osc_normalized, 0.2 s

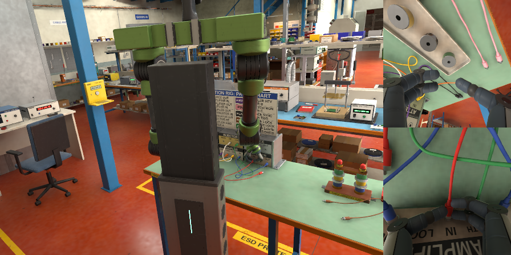R 566 -163 28, 23 6 -97, 18 98 10, 4, tips 0 -8 126, 12 14 130, -12 13 131. L 438 241 112, 26 12 -96, -42 91 0, 27, tips 0 22 129, 12 -21 131, -12 -22 131. Base. Camera -1005 -352 838, 88 33 -33, 32 -94 -9

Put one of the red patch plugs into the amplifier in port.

[-0.039, 0.014, -0.003, 0.000, 0.000, 0.000, 1.00, 0.000, 0.000, 0.000, 0.000, 0.000, 0.000, 0.000, 0.000, 0.000, 0.000, 0.000, 0.000, 0.000, 0.000, 0.000, 0.57, 0.000, 0.000, 0.000, 0.000, 0.000, 0.000, 0.000, 0.000, 0.000, 0.000, 0.000, 0.000]
